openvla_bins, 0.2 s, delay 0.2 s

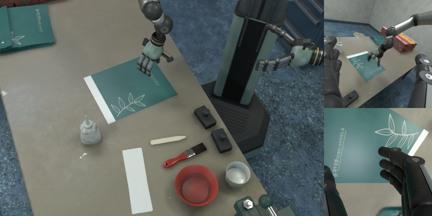R -66 -167 1657, -31 69 65, -51 46 -73, 84, tips 0 -92 136, 23 10 147, 0 10 147, -23 10 146. L 345 -206 1270, -95 -24 19, 29 -91 30, 126, tips 0 76 145, 23 -74 147, 0 -74 147, -23 -74 147. Camera 1425, 5 -55 -83

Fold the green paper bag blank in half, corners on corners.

136 118 140 125 143 143 168 128 128 128 128 128 128 128 128 128 128 128 128 128 128 128 128 128 128 255 128 128 128 128 128 128 128 128 128 128 128 128
